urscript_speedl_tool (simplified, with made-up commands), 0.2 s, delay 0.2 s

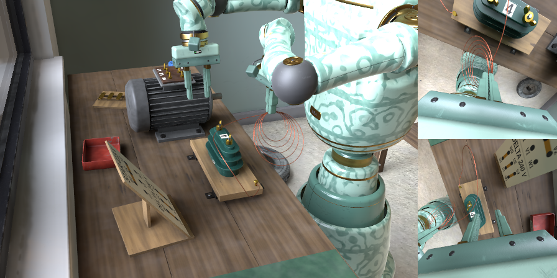R -25 450 1025, 7 98 -19, -97 1 -26, 34. L 177 535 1115, 0 100 0, -45 0 89, 1. Base. Camera 716, 0 49 87, 100 0 0

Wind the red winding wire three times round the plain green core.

right: speedl(in_tool([0.183, -0.011, 0.078, 0.00, 0.00, 0.00]), a=5)
right: rq_move(177)
left: speedl(in_tool([0.000, 0.000, 0.000, 0.00, 0.00, 0.00]), a=5)
left: rq_move(255)
set_base([0.000, 0.000, 0.00])
